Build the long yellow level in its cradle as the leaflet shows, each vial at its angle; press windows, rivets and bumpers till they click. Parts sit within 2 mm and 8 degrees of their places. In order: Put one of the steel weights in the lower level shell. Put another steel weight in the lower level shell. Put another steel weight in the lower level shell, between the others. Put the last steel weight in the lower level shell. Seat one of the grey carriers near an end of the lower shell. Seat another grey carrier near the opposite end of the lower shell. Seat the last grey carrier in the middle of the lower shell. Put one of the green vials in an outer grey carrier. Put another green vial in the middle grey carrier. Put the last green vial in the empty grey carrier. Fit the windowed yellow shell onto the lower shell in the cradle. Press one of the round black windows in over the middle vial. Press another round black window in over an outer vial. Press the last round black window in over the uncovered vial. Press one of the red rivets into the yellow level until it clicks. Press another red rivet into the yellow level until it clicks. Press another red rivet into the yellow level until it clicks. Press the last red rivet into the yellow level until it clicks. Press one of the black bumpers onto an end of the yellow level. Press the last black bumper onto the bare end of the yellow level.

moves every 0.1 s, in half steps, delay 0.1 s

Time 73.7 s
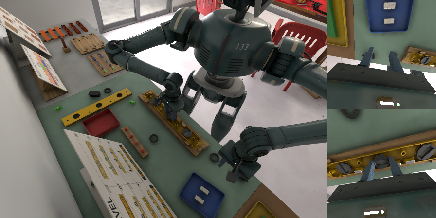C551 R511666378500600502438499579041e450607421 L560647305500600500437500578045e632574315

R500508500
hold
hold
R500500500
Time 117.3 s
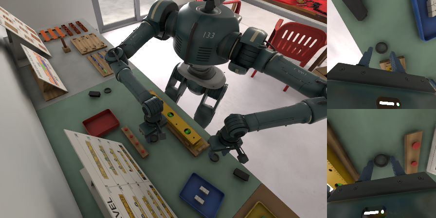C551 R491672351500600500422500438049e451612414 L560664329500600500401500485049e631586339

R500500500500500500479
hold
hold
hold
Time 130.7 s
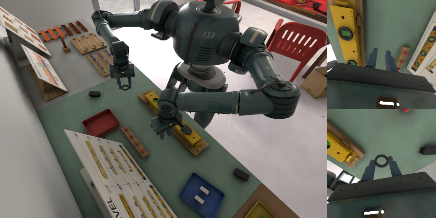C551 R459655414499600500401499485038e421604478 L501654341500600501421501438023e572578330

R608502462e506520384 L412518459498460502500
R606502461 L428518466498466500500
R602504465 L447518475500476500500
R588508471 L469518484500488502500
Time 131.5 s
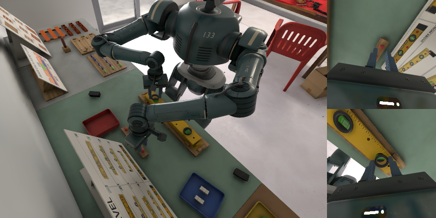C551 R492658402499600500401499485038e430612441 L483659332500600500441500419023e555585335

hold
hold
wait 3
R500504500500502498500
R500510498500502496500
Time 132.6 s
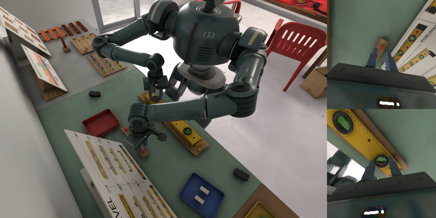C551 R493661402501600500401501486038e430613442 L483659332500600500441500419023e555585335

R500510500
R500512500
R500512500
R500514500
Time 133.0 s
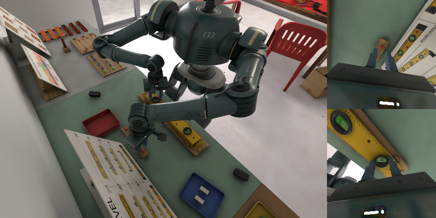C551 R493662402501600500401501486038e430614442 L483659332500600500441500419023e555584335

R500516500
R500520500
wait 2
R500510500
R500504500
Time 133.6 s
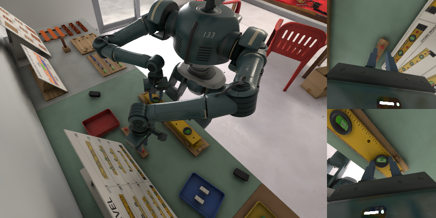C551 R493662402501600500401501486038e430614442 L483659332500600500441500419023e555585335

R500502500
hold
hold
hold
L502512496
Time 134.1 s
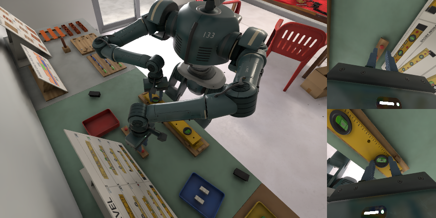C551 R493662402501600500401501486038e430614442 L483659332500600500441500419023e555585335

L502522496
L500528496
L500528498
L500522500
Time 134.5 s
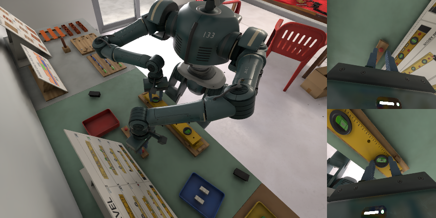C551 R493662402501600500401501486038e430614442 L483664331500600500441500419023e555588335

L500516502
hold
L500502500
R500502500502500498510 L500500500500502500483
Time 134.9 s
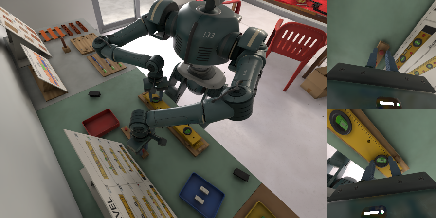C551 R493662402501600500401501486038e430614442 L483666332500600500441500419023e554589335

R500502500502500498506
R500502500500500500500
hold
hold
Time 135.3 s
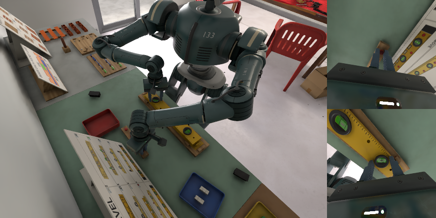C551 R493662402501600501401501486044e430614442 L483666332500600500441500420012e554589335

hold
R500490500 L500492498
R500480500 L500480498
R500468500 L498466500
R496460502 L502458502
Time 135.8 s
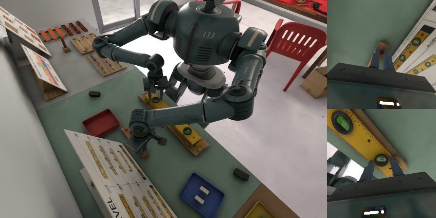C551 R493659402501600501401501486044e430612441 L483663331500600500441500420012e555587335

R470458502 L523454519
R442460505500500502479 L546456540
R415470508 L567468560e559458483
R401480509 L582484572502498498500
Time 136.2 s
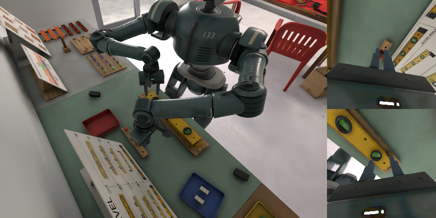C551 R484650403501600500401501486039e425606451 L490654338499600499441499420012e564579332

R400488507 L590494579
R411492507500498502500 L590500577
R434496507 L586506573500500498500
R456498502 L577510566
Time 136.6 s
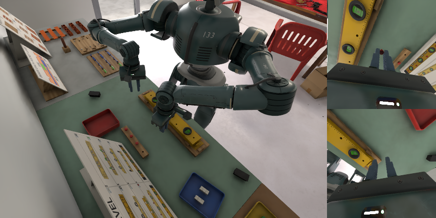C551 R463648405501600500401501485023e421603466 L509652355499600500441499419012e577575330

R478500501 L556514549e520494499
L532516530
L515512515
L506506506
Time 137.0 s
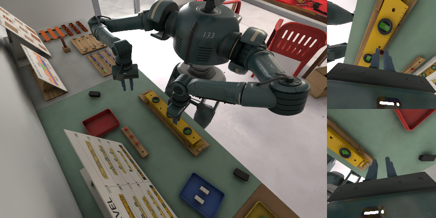C551 R459647405501600500401501485023e421603468 L519655364500600500441500419012e580574329

R500500500
hold
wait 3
L498506500500500498500
L498512500500500496500
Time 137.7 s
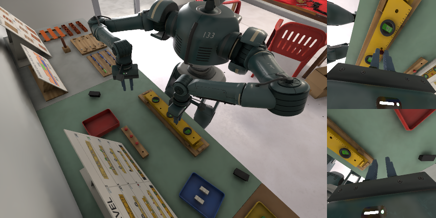C551 R459647405500600500401500485023e421603468 L519656364501600500441500419012e579575329

L500518500
L500520500
L500518500
L500514500
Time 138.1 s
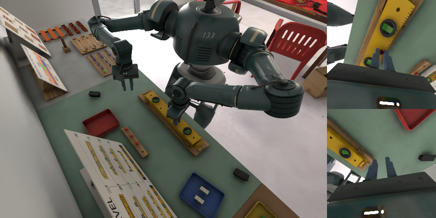C551 R459647405500600500401500485023e421603468 L519660364502600500441501419012e578577329

L500510500
L500510500
L500510500
L500514500
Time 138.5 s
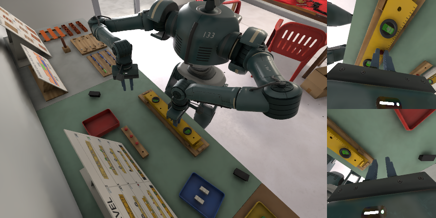C551 R459647405500600500401500485023e421603468 L519661364502600500441501419012e578578329

L500518500502500500500
L500518500
hold
hold
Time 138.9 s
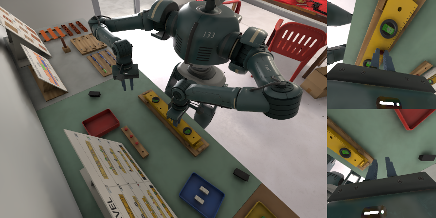C551 R459647405500600500401500485023e421603468 L519662364501600500441501419012e578578329

L500510500
L500504500
hold
hold
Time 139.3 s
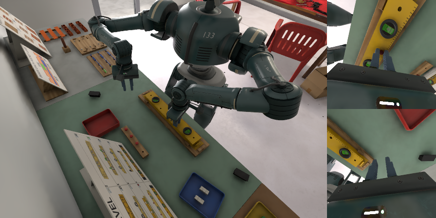C551 R459647405500600500401500485023e421603468 L519662364502600501441501419012e578578329

L500500500
hold
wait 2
L500500500500500500510
L500500500500500500506
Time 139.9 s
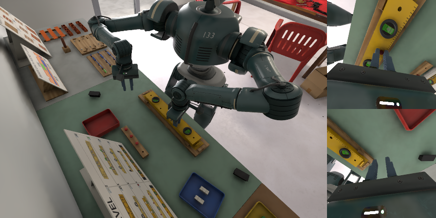C551 R459647405500600500401500485023e421603468 L519662364501600501441501419017e578578329

hold
hold
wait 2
L500492500
L500482498
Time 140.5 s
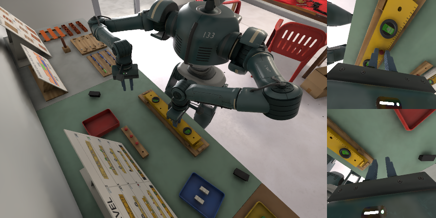C551 R459647405500600500401500485023e421603468 L519662364502600501441502419018e578578329

L500470498
L496462498
L471462484
L440470469500500500505
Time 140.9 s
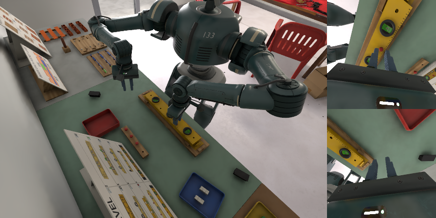C551 R459647405500600500401500485023e421603468 L518654364501600501441501419018e579574329

L414488455
L403506449
L397516445498500502500e425518518
L397520445
